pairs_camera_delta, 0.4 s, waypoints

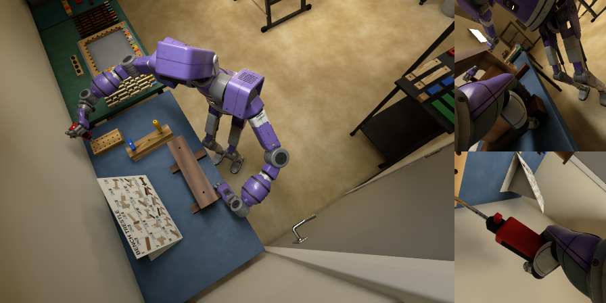R -807 -88 1227, -71 68 -20, 70 63 -32, 2, tips 16 36 122, 21 59 123, 4 48 122, -12 51 121. L -22 221 1301, -22 30 93, 49 86 -15, 38, tips 14 -21 124, 19 -73 126, 3 -74 126, -14 -75 122. Base. Camera 2111, -6 -36 -93

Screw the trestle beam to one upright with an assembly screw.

R: position x=-3 y=-2 z=+2 rotation rx=+0.3 ry=-0.4 rz=-0.1 grip=-2 thumb thumb_x=+1 thumb_y=+7 thumb_z=-2 index index_x=+0 index_y=-7 index_z=-2 middle middle_x=+1 middle_y=-3 middle_z=-2 ring ring_x=+0 ring_y=+1 ring_z=+0 | L: position x=-1 y=+0 z=+0 rotation rx=+0.4 ry=-0.3 rz=-0.2 grip=-15 thumb thumb_x=+7 thumb_y=-50 thumb_z=-24 index index_x=+1 index_y=+32 index_z=-11 middle middle_x=+2 middle_y=+20 middle_z=-8 ring ring_x=+1 ring_y=+7 ring_z=-1 | base forward=+0 left=+0 turn_left=+0.0
